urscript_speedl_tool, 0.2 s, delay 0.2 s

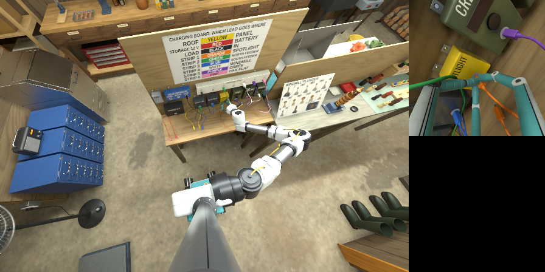R 169 964 700, -20 55 81, 13 84 -53, 1, tips 0 0 194, 10 3 198, -10 3 198. Base. Camera 1049, 0 93 38, 100 1 0

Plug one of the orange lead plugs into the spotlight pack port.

speedl(in_tool([-0.003, 0.002, -0.009, 0.00, 0.00, 0.00]), a=5)
rq_move(235)
set_thumb([0.000, 0.000, 0.000])
set_index([0.000, 0.000, 0.000])
set_middle([0.000, 0.000, 0.000])
set_base([0.000, 0.000, 0.00])
